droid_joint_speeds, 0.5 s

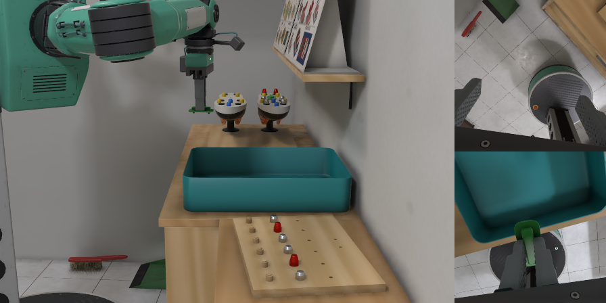R joints 80 99 -73 141 -84 93 83, 317 -415 214, 0 0 -100, -65 -76 0, 11. L joints 143 53 -125 93 120 -98 33, 552 371 437, 0 0 -100, 0 -100 0, 110. Torso joints 607. Base. Camera -349 -1545 431, 53 81 -24, 84 -55 0

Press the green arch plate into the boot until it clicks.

[-0.01, -1.01, 0.07, -0.27, -0.09, 0.21, -0.11, 1.00, 0.01, 0.01, 0.00, 0.01, 0.00, 0.00, 0.00, 0.00, 0.001, 0.000, 0.000, 0.000]
